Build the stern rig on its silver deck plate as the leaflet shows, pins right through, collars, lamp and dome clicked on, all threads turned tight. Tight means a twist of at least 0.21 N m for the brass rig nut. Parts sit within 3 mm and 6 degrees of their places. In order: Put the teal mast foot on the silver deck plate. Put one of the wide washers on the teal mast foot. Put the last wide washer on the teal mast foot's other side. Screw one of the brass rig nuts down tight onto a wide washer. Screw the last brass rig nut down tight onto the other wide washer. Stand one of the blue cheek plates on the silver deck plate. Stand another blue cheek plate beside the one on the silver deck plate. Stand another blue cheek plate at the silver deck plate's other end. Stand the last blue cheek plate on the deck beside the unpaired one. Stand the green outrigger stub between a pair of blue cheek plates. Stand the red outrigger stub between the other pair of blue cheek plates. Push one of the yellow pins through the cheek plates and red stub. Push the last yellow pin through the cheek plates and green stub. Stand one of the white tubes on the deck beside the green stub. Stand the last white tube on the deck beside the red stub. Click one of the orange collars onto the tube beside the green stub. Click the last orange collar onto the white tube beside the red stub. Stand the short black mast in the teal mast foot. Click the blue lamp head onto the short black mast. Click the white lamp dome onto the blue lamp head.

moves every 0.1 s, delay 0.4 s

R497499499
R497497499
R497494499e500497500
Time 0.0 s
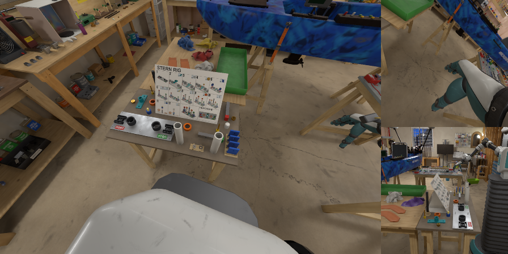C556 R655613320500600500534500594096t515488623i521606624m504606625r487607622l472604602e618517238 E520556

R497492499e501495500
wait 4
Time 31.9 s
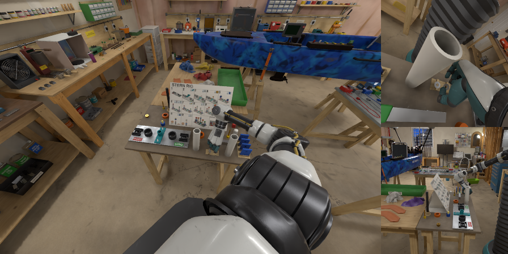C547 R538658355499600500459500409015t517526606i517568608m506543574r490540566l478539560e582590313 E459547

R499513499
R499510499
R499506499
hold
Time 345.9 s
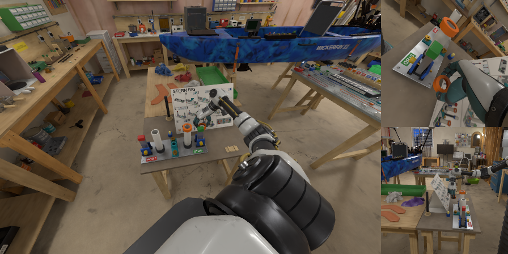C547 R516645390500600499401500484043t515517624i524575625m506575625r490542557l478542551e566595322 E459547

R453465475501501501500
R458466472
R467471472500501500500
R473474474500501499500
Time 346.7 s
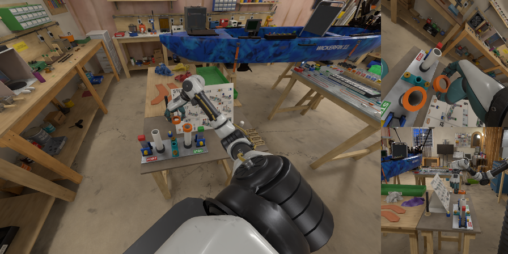C547 R478618375500600500401500488043t515517624i524575625m506575625r490542556l478542551e545604324 E459547

hold
B500500501
R500498498 B497497510
B491490525
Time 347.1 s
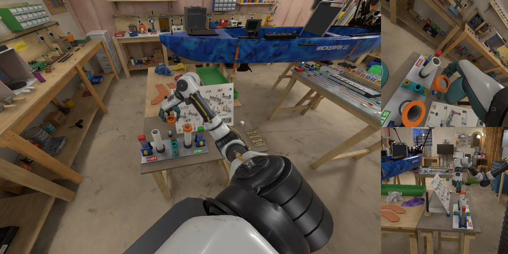C547 R474614371500600500401500489043t515517624i524575625m506575625r490542556l478542551e539606324 E459547

B485483542
R504498499 B481478557
B479474565
B478473567
B478474566
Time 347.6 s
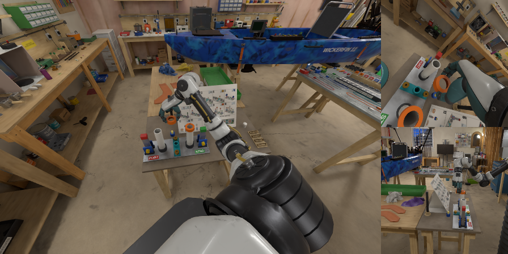C547 R475614371501600500401501489043t515517624i524575625m506575625r490542556l478542551e542606323 E459547

B481478558
B486484543
Rt500520496m500490497r500501499 B492490527
hold
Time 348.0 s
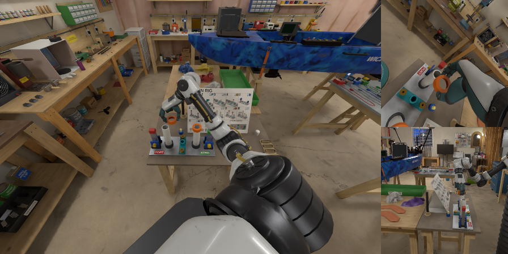C547 R474614371500600500401500489043t515517624i524575625m506575625r490542556l478542551e540606323 E459547

hold
hold
hold
hold
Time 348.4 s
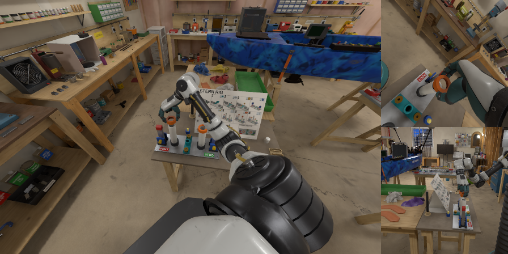C547 R473613371500600500401500489043t515517624i524575625m506575625r490543556l478542551e538606323 E459547

hold
hold
Rt502521496
hold
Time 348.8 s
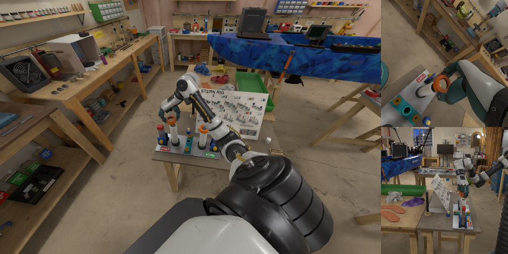C547 R474614371500600500401500488043t514517624i524575625m506575625r490543556l478542551e540606324 E459547

hold
R500504498
R502509498
R502510498
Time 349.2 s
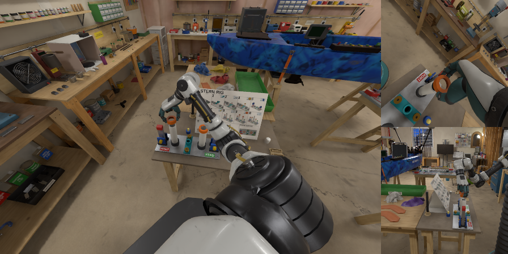C547 R474614371500600500401500489043t514517624i524575625m506575625r490543556l478542551e539606324 E459547

R501507499
hold
hold
hold
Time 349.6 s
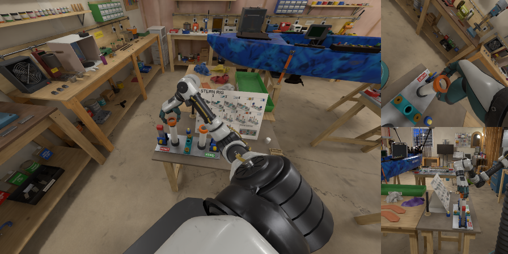C547 R475616371500600500401500489043t514517624i524575625m506575625r490543556l478542551e540607323 E459547

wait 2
R500503498
R500507497
R499509497t503521496i498489498m500490497
R499507499
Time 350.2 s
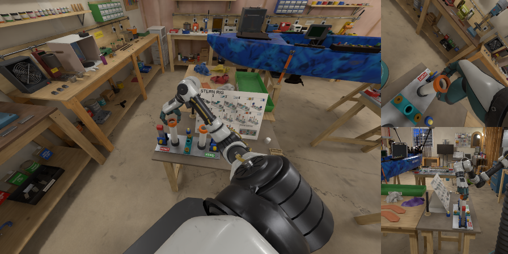C547 R475618371500600500401500489043t514517624i524575625m506575625r490543556l478542551e541608322 E459547

R499508499
R500508499
R500505498
hold
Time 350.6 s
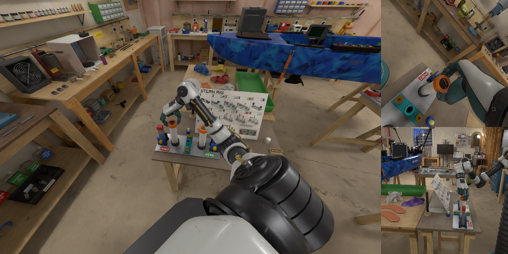C547 R475621371500600500401500489043t515517624i524575625m506575625r490543556l478542551e541609321 E459547

hold
R500500499499500500500
hold
hold
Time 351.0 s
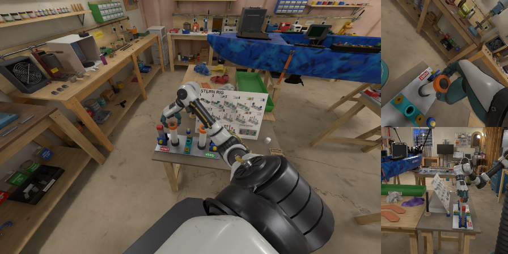C547 R475624371500600500401500489043t516517624i523575625m506575625r490543556l478542551e541610320 E459547

hold
R499504498t502531492i499484497m500486496r500500501
R499509498t503538488i498481496m500482494
R500512498t503539487i498480495m500482494
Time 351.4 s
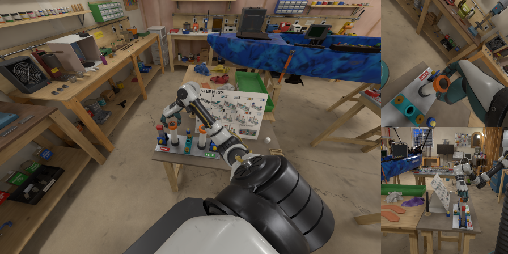C547 R475624371500600499401500489043t516517624i523575625m506575625r490543556l478542551e541610320 E459547

R500514499r499500499
R500515499m499482494
R500513499499500499500
R501507499
R501502499
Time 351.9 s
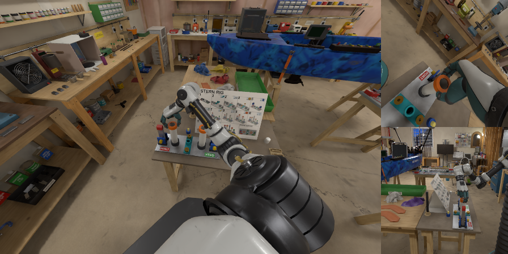C547 R474625371499600500401499489042t516517624i523574625m507574624r490543556l478542551e541610320 E459547

R500500499
R500498499
hold
hold
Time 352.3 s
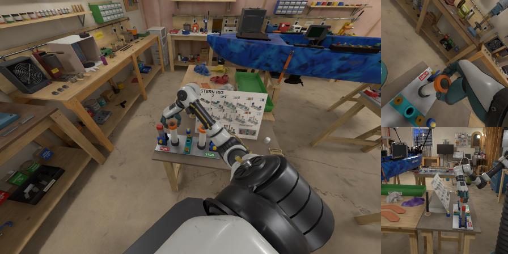C547 R474625372499600501401499489042t516517624i523574625m506574624r489543556l478542551e541610320 E459547

hold
hold
hold
Rt501521496i499490498m500491498
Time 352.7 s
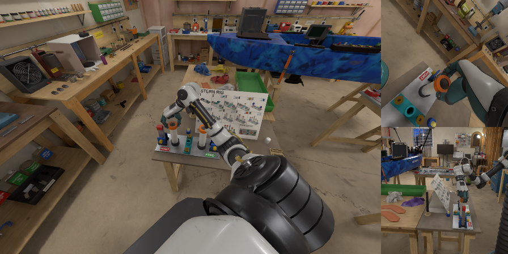C547 R475624371500600500401500489042t516517624i523574625m506574624r489543556l478542551e542610320 E459547

Rt500501500i500499500m500499500
Rt500498500i500502500m500502500
Rt500496500i500504500m500504500
Rt500491499i500510500m500510500r500499502l500499501
Ri500511501m500511501r501497503l501497503
Rt500496500i500506500m500506501r500498506l501498505
Rt499501501i500501500r500499504
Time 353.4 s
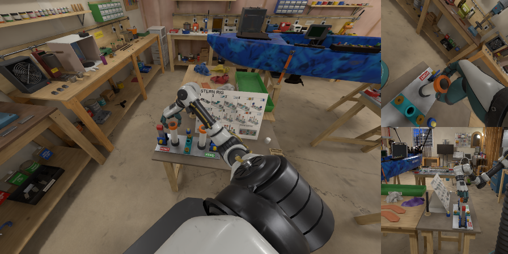C547 R475624371500600500401500489047t516514624i523575625m506576624r489543556l478542551e542610320 E459547

R499492499r500500503l500500503
R499483499r500500502l500501503
R501478504500503500500t500512500i500489500m501489500r500500505l500500504
R505479513501507499500t500510499m501488500r500500504
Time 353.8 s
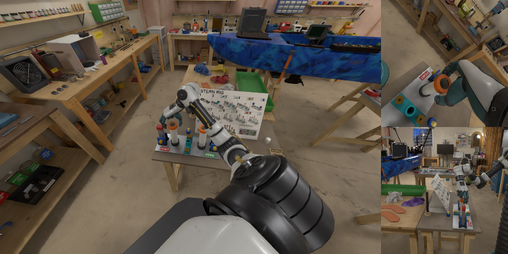C547 R475625371500600499401500489064t516507624i523585625m506586625r490540560l479539554e541610319 E459547

R509481527501513498500t500510499i500495500m500494500
R513482540501519498500t500503500i500497500m500497500
R516483549500524499500
R519484555500528499500t501512498i500492499m500492498r500500498l501500498
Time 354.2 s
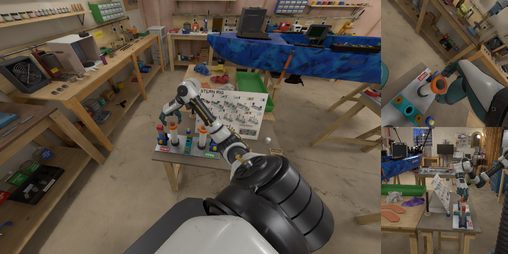C547 R475619372500600499400500491051t515514625i523579625m506580625r490540565l478539559e541608321 E459547

R521485558501530499500t500506499i500497499m500497499r500500499l501500500
R522486558501531500500t501519495i499491498m500491497r500500498l501500498
R523489556501532501500t499494501i500503501m500503501r500500501l500500501
R525492555500533501500
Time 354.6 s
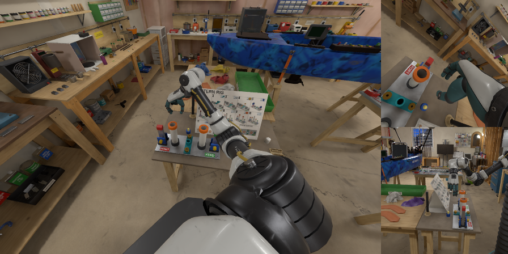C547 R481612389502600499402502519040t515519624i523574625m506574625r490540566l478539560e540602327 E459547

R525496551501532501500m500506502
R525499548501531500500t500495501r500500501
R523503541502528500500
R521505533502524499500
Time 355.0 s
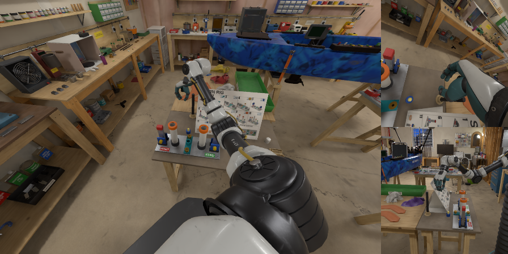C547 R490608413501600498419502559025t515529623i523569625m506569624r490540565l479539559e534594333 E459547

R518506524502518499500
R513506515502512499500
R508505508502508499500
hold
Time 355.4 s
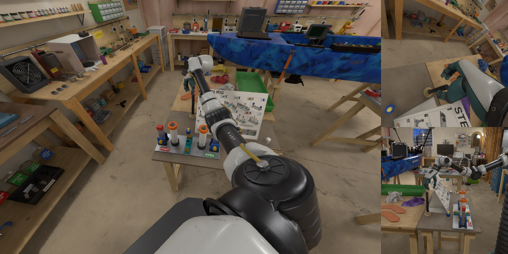C547 R499609431499600498449501586038t515521624i523573626m506573625r490540566l479539560e527586337 E459547

hold
R500498498
hold
hold
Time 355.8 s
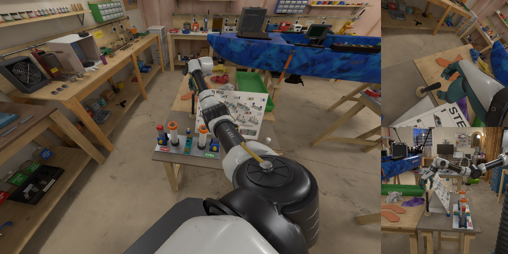C547 R504612438500600499464500593038t515521624i523573626m506573625r490540566l479539560e524582339 E459547

hold
hold
hold
R501497497
hold
R500497497
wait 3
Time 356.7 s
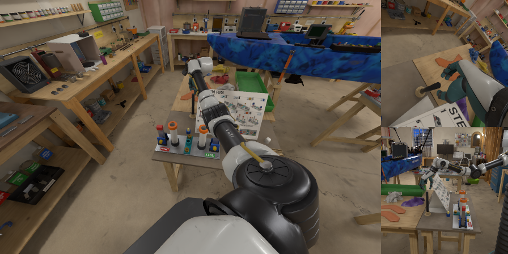C547 R504612438500600500464500593038t515521624i523573626m506573625r490540566l479539560e524582339 E459547

R500507498
R499515499
R499519499
R499517499
R500514498
R500510498
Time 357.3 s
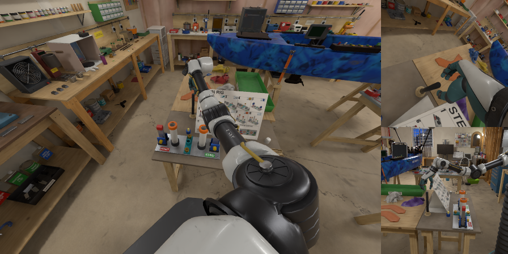C547 R504612438500600500464500593038t515521624i523573626m506573625r490540566l479539560e524582339 E459547

R500504498
R500500498
hold
Rt500506500i500495500m500495500
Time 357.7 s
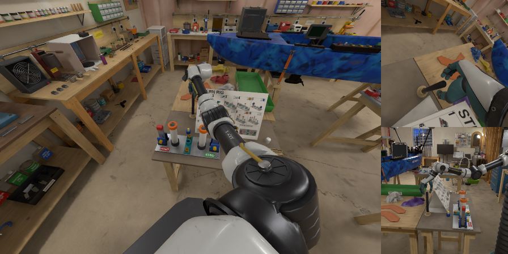C547 R504620438500600500464500593038t515521624i523573626m506573625r490540566l479539560e523584338 E459547

hold
Rt500506500i500494500
Rt500505500i500494500m500495500
Rt500505500i500494500
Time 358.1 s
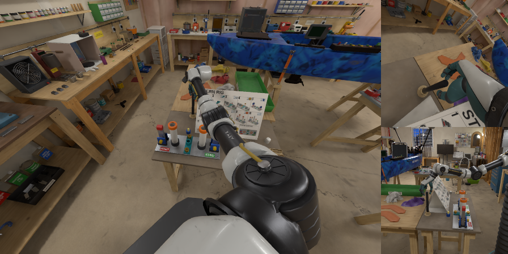C547 R504622438500600500464500593038t515521624i523573626m506573625r490540566l479539560e523585338 E459547

Rt500504500i500494500m500495500
Rt500504500i500494500m500495500
Rt500505500i500494500m500495500
Rt500500499i500499500m500495500
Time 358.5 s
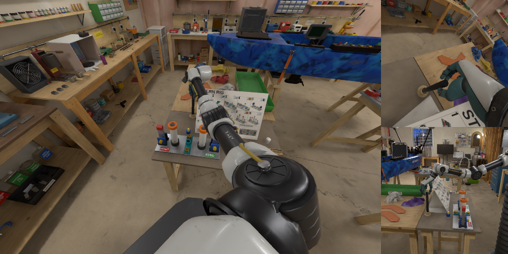C547 R504622438500600500464500593023t515528625i524565626m506567625r490540566l479539560e523585337 E459547

Rt500500499m500495500
Rt501506499i499495499m500499500
Rt501513497i499492498m500498498r500500498l500500498
Ri499493498r500500497l501500497
